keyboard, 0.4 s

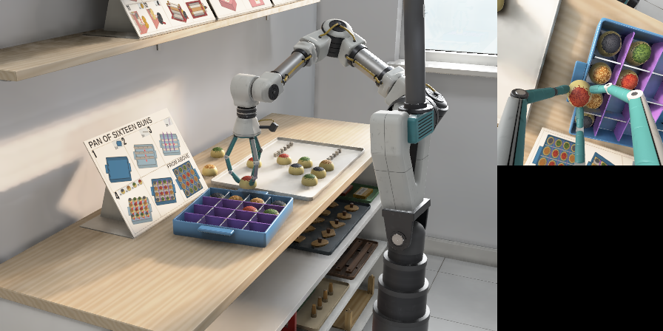R -7 736 1999, 1 100 1, -57 1 -82, 41, tips 0 -28 199, 22 13 198, -23 13 199. Base. Camera 821, 0 33 95, 100 0 0

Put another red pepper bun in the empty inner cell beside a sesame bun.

> a40 s63 x15
